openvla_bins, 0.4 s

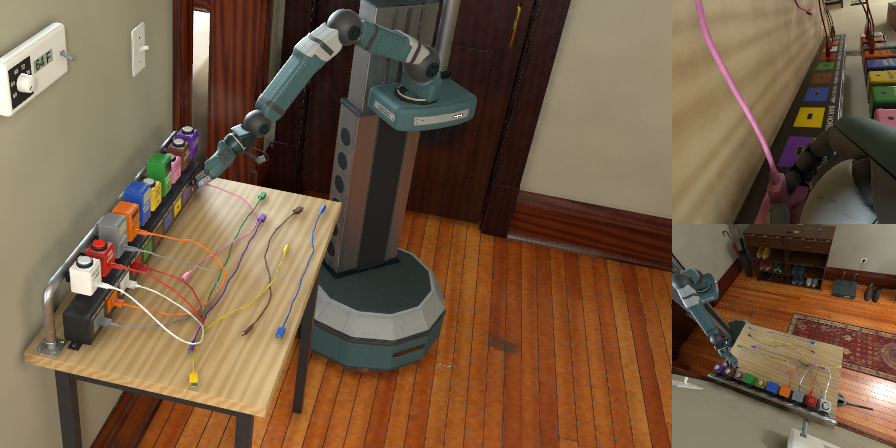R -386 -112 2244, -73 48 49, -26 47 -84, 4, tips 18 33 107, 18 60 109, 7 45 62. Base. Camera 1216, 11 -83 -55

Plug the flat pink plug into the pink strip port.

142 132 142 131 129 123 0 128 120 133 126 135 133 128 128 128 128 128 128
